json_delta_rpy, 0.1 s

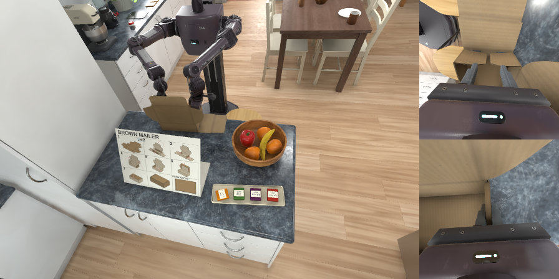R 682 -124 937, 52 1 -86, 6 -100 3, 10. L 649 92 984, 1 -18 -98, 100 2 1, 52. Base. Camera 1482 477 1885, -57 -23 -79, -22 97 -13

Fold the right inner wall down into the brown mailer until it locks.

{"right": {"position": {"x": -0.1, "y": 0.4, "z": -3.5}, "rotation": {"roll": -0.1, "pitch": -0.1, "yaw": -0.4}, "grip": 0.07}, "left": {"grip": 0.48}}
